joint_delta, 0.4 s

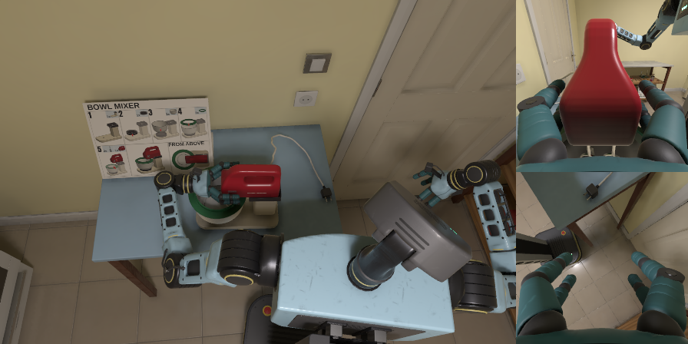R joints 8 51 -2 113 75 -93 44, 437 -282 209, 14 40 -91, 94 -34 -1, 79, tips 18 -48 131, 19 48 131, -19 48 131, -19 -48 131. L joints -4 33 17 77 124 -104 -7, 385 300 212, 14 -99 4, -99 -15 -1, 100, tips 19 58 131, 19 -58 131, -19 -58 131, -19 58 131. Torso joints 839. Base. Camera -142 207 1244, 49 2 -87, 12 -99 4

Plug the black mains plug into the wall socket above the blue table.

R498501502501501500500501t500500500i500500500m500500500r500500500 L356573619566545521511501i500500501m500500500r500500500 B500500500
